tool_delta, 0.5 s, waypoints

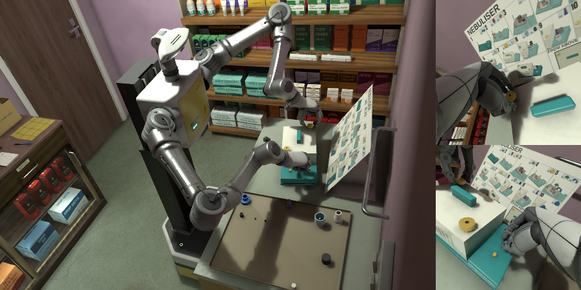R 146 1092 1056, 6 96 29, 100 -7 5, 5, tips 17 40 135, 26 61 135, 7 61 136, -11 43 72. L 233 1038 1266, -1 100 0, -100 -1 -2, 31, tips 15 -27 134, 25 -74 136, 6 -74 135, -11 -44 71. Base. Camera 1168, -12 65 75, 98 18 0

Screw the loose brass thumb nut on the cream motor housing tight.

R493498521500500500501t500500500m500500500r500500500 L500500501500500500499t500500500m500500500r500500500 B500500500
